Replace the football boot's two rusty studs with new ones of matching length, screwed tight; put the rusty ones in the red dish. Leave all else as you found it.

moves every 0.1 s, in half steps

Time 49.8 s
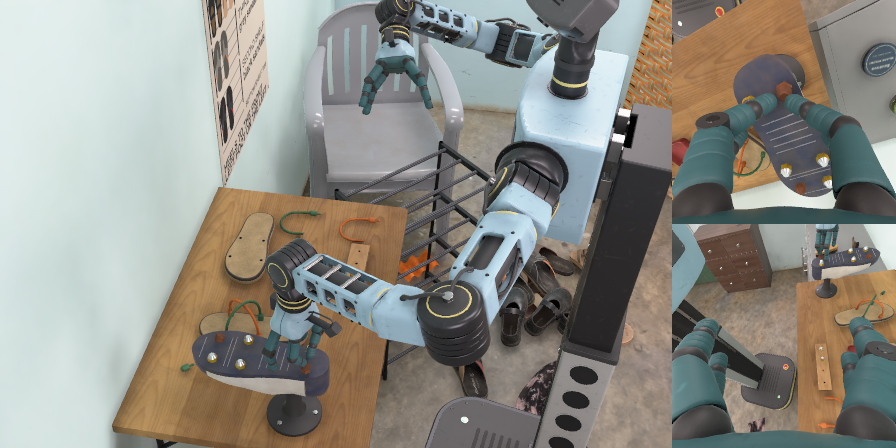C542 R528731603499551414403519513112t519434631i519566631m481566631r481434631e597733666 L480784481500600500436500423006t518508631i519486631m481457631r481544632e539712435

L523498512500652500500m500512500r500489500
L527498509500652500500m500512500r500489500
L528498503500654500500m500512500r500489500
L528500499500654500500m500512500r500488500
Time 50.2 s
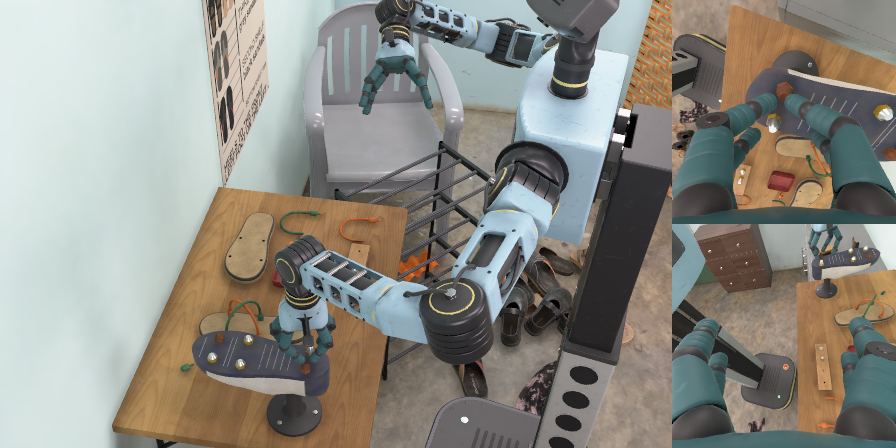C542 R528731603499551414403519512112t519434631i519566631m481566631r481434631e597733666 L484784483500600500400500498006t518508631i519486631m481471631r481532632e540709434

L526500492500652500500m500506500r500487500
L523500487500652500500m500506500r500494500
L520498484500652500500t500502500i500498500m500501500r500497499
L517498480500652500500t500512500i500494500m500503500r500497500
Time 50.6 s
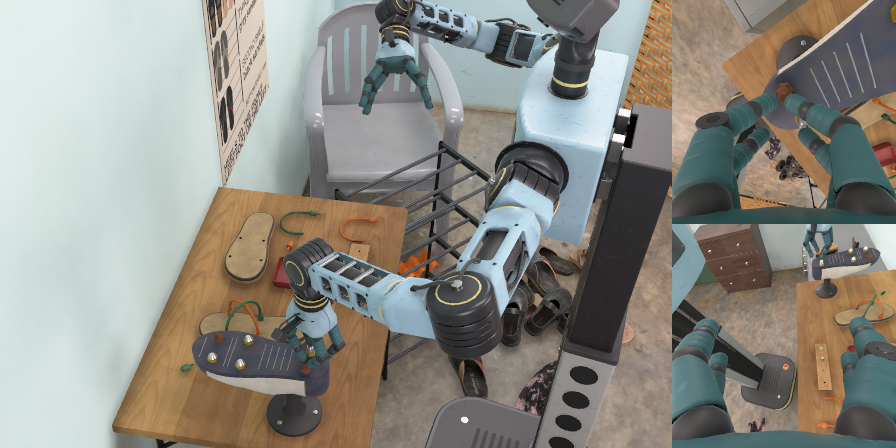C542 R528731603499551414403519512112t519434631i519566631m481566631r481434631e597733666 L487784481500600500432500574007t518508631i519486631m481479631r481522632e542705433

L513498479500652500500e509482497
L508498477500652500500e509486497
L502498475500654500500r500499500e509490497
L497498476500654500500
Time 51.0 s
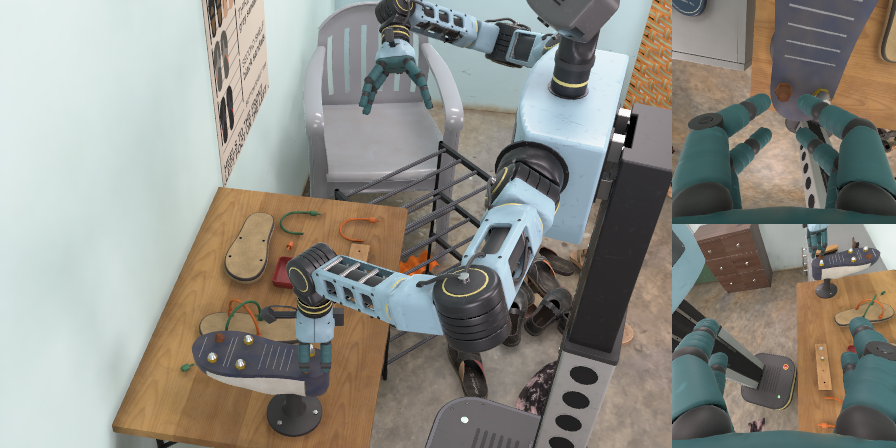C542 R528731603499551414403519512112t519434631i519566631m481566631r481434631e597733666 L489784478500600500500500600023t518520631i519481631m481480631r481520632e544701433

L492500479500654500500
L489498482500652500500
L484498484500652500500
L481498487500652500500
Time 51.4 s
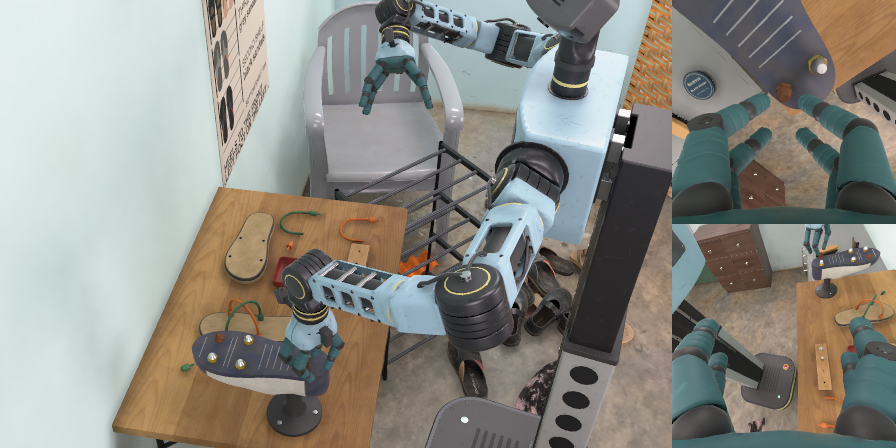C542 R528731603499551414403519512112t519434631i519566631m481566631r481434631e597733666 L487784474500600500582500558024t518520631i519480631m481480631r481520631e545701432

L479502493500646500500
L486518497500606500500
L494532498499560502500
L500534500
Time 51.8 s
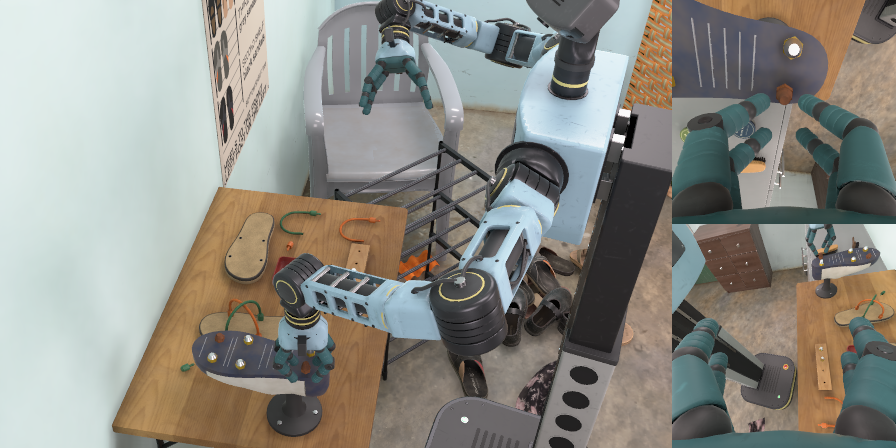C542 R528731603499551414403519513112t519434631i519566631m481566631r481434631e597733666 L484785474500600500600500500024t518520631i519480631m481480631r481520631e543704433

L502526501
L502516501
hold
L504502501500500500500
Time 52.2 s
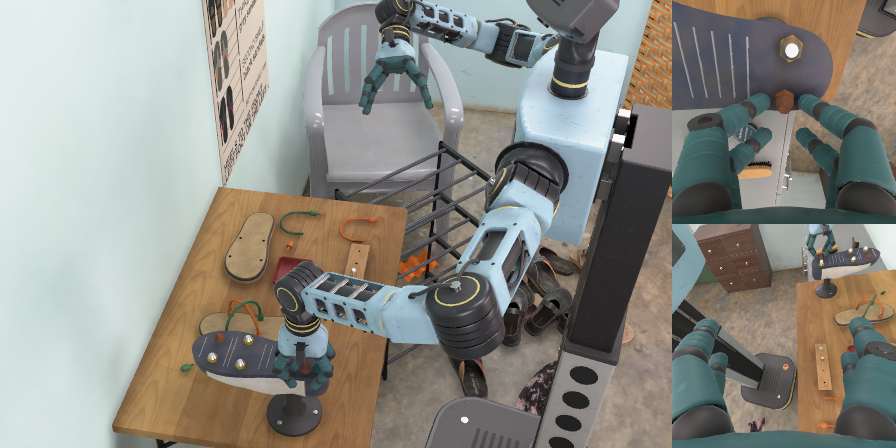C542 R528731603499551414403519512112t519434631i519566631m481566631r481434631e597733666 L484790473500600500600500493024t518520631i519480631m481480631r481520631e542706433

hold
hold
Lt500495500i500506500m500505500r500494500
hold
Lt500495500m500505500
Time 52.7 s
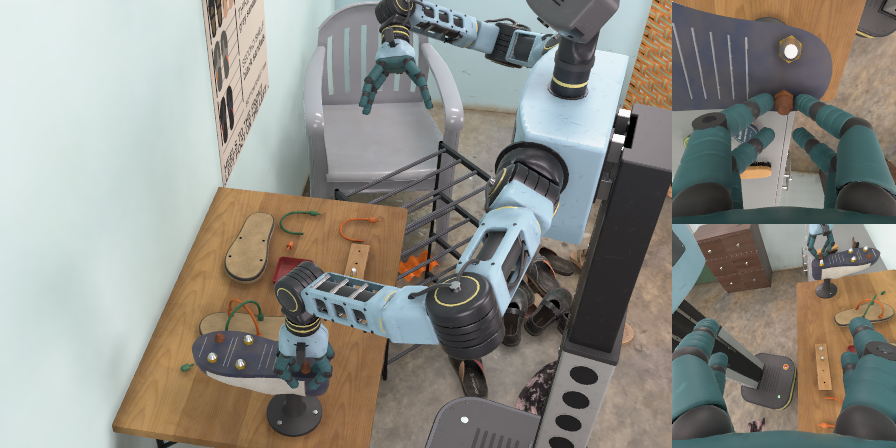C542 R528731603499551414403519512112t519434631i519566631m481566631r481434631e597733666 L484790474500600500600500493018t518517631i519483631m481483631r481516632e542706433

Lt500497499i500505498m500505498r500495498
Lt500495498i500509497m500508497r500492497
Li500509496r500493497
Lt500494498i500510497m500506498r500494498
